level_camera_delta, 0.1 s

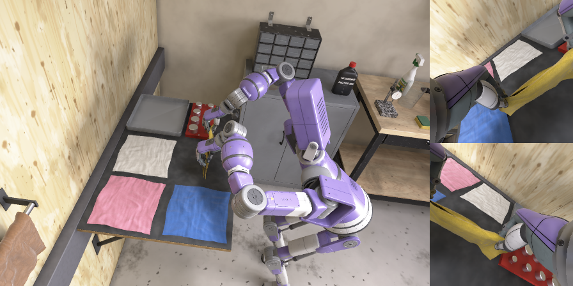R 63 950 1086, 0 100 0, -100 0 9, 0, tips 15 37 126, 23 51 126, 4 53 126, -13 47 121. L 44 951 895, 0 100 0, 100 0 -9, 0, tips 15 -35 126, 22 -50 125, 3 -51 127, -12 -47 122. Base. Camera 1980, 6 69 72, 100 -9 0

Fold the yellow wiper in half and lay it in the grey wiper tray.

R500483500500499500501t502521492i498489496m501493496r500500500 L500483500500499500499t502478493i498510497m501507496r500500500
